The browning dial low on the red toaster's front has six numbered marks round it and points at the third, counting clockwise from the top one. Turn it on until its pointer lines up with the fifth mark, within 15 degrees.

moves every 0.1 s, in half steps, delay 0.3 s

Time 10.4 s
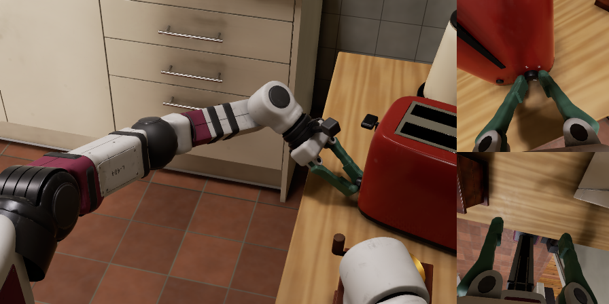C541 R539685355500600500476500403100e485641332 L562727490573559466454506411021e470693479

L500498502531500483500
L500498502533500482500
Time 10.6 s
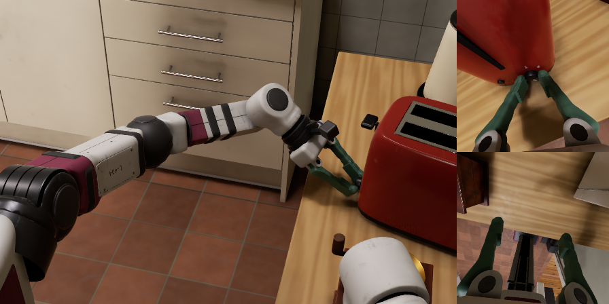C541 R539685355500600500476500403100e484641332 L562727490576558471454516412021e466694481

L500498502535500482500
L500498502535500482500
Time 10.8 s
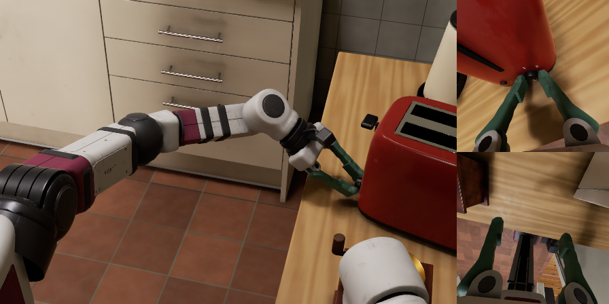C541 R539685355500600500476500403100e485641332 L562727490579557478456529415021e462694482

L500498502533500482500
L500498502533500482500
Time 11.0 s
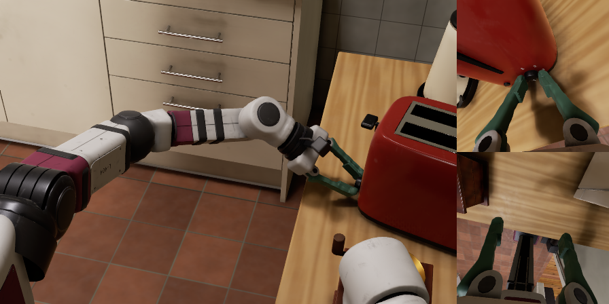C541 R539685355500600500476500403100e485641332 L562727491583553485458543420021e459694483

L500498502535500482500
L500498500533500482500
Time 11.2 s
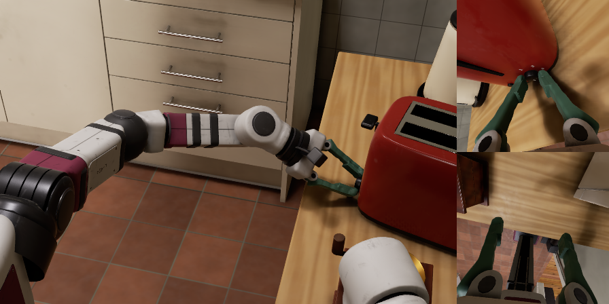C541 R539685355500600500476500403100e485641332 L562727491586550490461553424021e457694484

L500498500527500486500
L500500500518500490500
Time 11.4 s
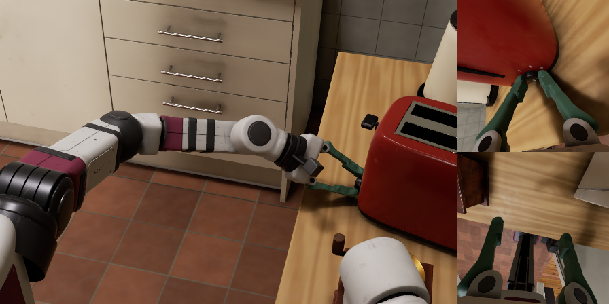C541 R539685355500600500476500403100e484641332 L563726491590543498466567434021e454695484

L500500498509500496500
hold
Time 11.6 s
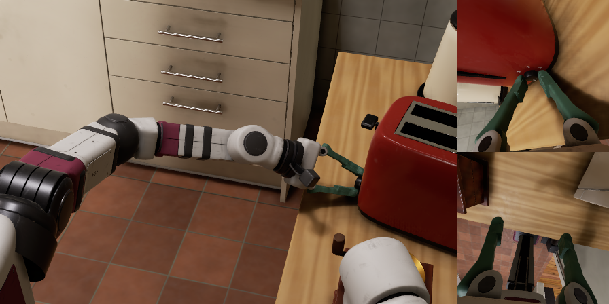C541 R539685355500600500476500403100e484641332 L563726491593538503471576442021e453697484

hold
hold
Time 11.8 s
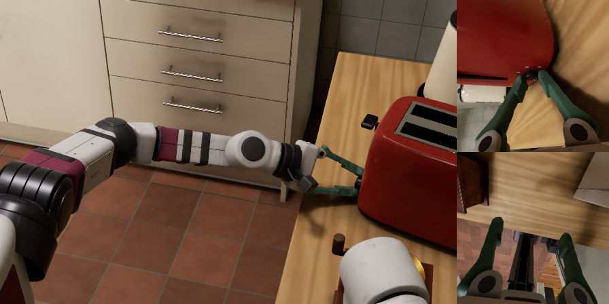C541 R539685355500600500476500403100e484641332 L563726492593536504472579446021e452698483

L500500498500502500512
hold
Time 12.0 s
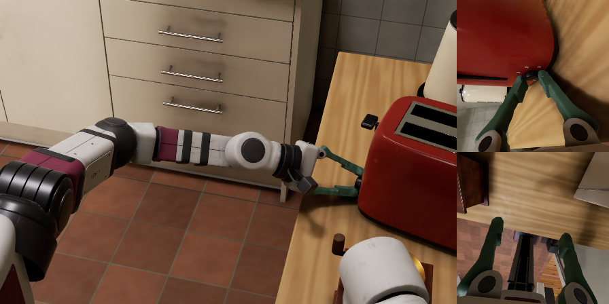C541 R539685355500600500476500403100e485641332 L563726492593536505472579446021e452698483

hold
hold
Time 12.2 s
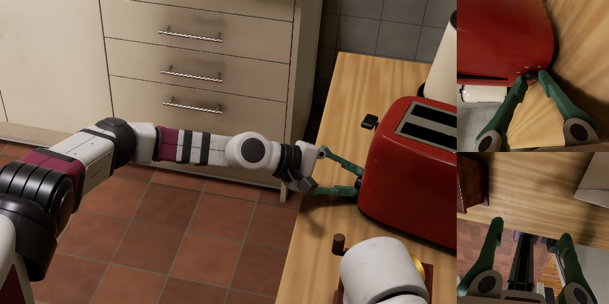C541 R539685355500600500476500403100e485641332 L563726492593536504472579446021e452698483

hold
hold
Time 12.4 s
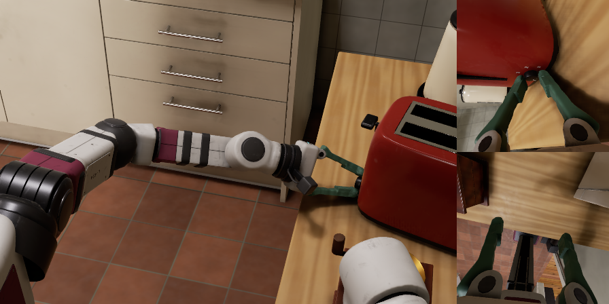C541 R539685355500600500476500403100e485641332 L563726491593536504472579446026e452698483

hold
L497498503
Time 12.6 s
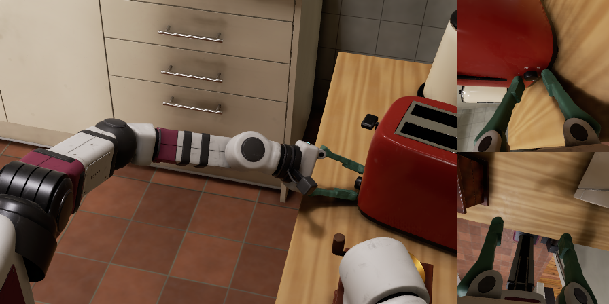C541 R539685355500600500476500403100e484641332 L563726491593536504472579446034e452698483

L491494504500500500540
L485482505494502501540
L481470508486504503540
L478458511477506505540
